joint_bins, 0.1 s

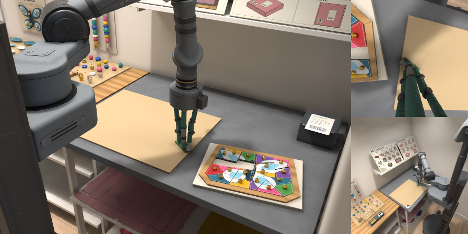R joints -23 60 59 115 0 7 85, 461 -134 35, 0 1 -100, -81 59 0, 24. Torso joints 862. Base. Camera -350 -589 666, 74 45 -50, 52 -85 1

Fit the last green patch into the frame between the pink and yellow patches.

128 128 129 127 128 128 128 47 128 128 128 128
